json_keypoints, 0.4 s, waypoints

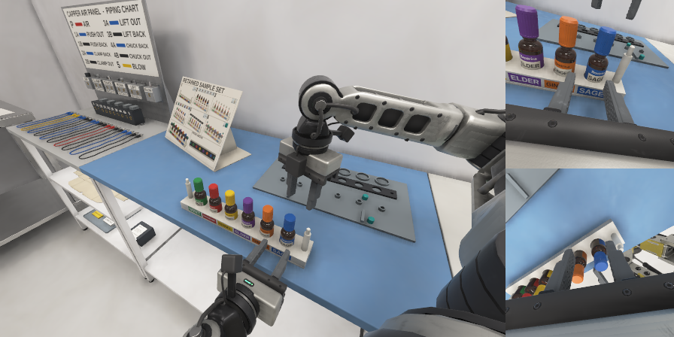R 331 -326 132, 0 0 -100, -100 -7 0, 45. L 304 -235 45, 42 -89 -17, -91 -42 0, 41. Base. Camera 113 -50 425, 69 -47 -55, -57 -82 0
{"right": {"points": [330.8, -327.0, 251.7, 363.0, -324.1, 131.7, 298.6, -328.9, 131.6]}, "left": {"points": [254.3, -128.2, 65.4, 276.7, -248.2, 44.6, 331.9, -222.4, 44.7]}, "base": [0.0, 0.0, 0.000]}

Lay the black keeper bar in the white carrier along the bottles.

{"right": {"points": [363.9, -425.2, 232.7, 386.7, -402.9, 112.6, 340.9, -448.5, 112.8]}, "left": {"points": [290.5, -74.7, 66.2, 312.8, -194.7, 45.6, 368.1, -169.0, 45.7]}}
